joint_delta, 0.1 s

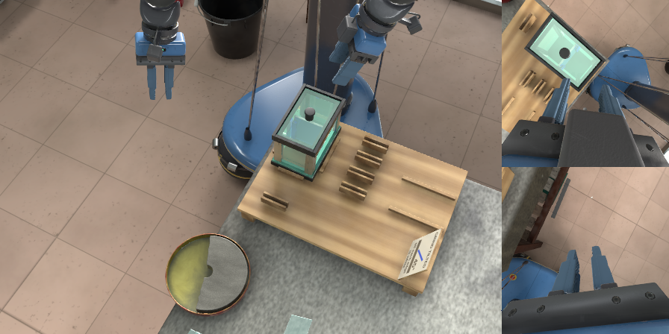R joints -10 1 98 0 -77 150, 517 -140 180, 37 6 -93, 60 -77 19, 22. L joints 9 -19 129 20 -101 -63, 348 182 252, 19 -31 -93, -86 -51 0, 46. Torso joints 826. Base. Camera 1060 408 1091, -44 -27 -85, -49 87 -3

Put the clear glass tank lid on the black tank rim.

done
